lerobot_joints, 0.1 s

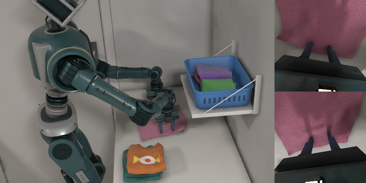R joints 52 25 -81 79 61 -70 -31, 462 -86 776, 2 13 -99, 100 -9 1, 47. L joints 32 11 -38 72 33 -90 -64, 482 104 776, -2 -11 -99, -100 9 1, 48. Torso joints 465. Base. Camera -25 -1564 1845, 20 85 -48, 96 -27 -8
{"right_j1.pos": 51.9, "right_j2.pos": 24.6, "right_j3.pos": -80.9, "right_j4.pos": 78.6, "right_j5.pos": 60.9, "right_j6.pos": -69.6, "right_j7.pos": -30.7, "right_grip.pos": 43, "left_j1.pos": 31.9, "left_j2.pos": 11.0, "left_j3.pos": -38.4, "left_j4.pos": 71.9, "left_j5.pos": 33.2, "left_j6.pos": -89.7, "left_j7.pos": -63.7, "left_grip.pos": 43, "t1.pos": 465.4, "forward.pos": 0.0, "left.pos": 0.0, "turn_left.pos": 0.0}

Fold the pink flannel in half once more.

{"right_j1.pos": 51.7, "right_j2.pos": 24.6, "right_j3.pos": -80.9, "right_j4.pos": 78.4, "right_j5.pos": 60.8, "right_j6.pos": -69.4, "right_j7.pos": -30.9, "right_grip.pos": 43, "left_j1.pos": 31.9, "left_j2.pos": 10.9, "left_j3.pos": -38.4, "left_j4.pos": 71.2, "left_j5.pos": 33.2, "left_j6.pos": -89.4, "left_j7.pos": -63.9, "left_grip.pos": 43, "t1.pos": 464.6, "forward.pos": -0.1, "left.pos": 0.1, "turn_left.pos": 0.0}
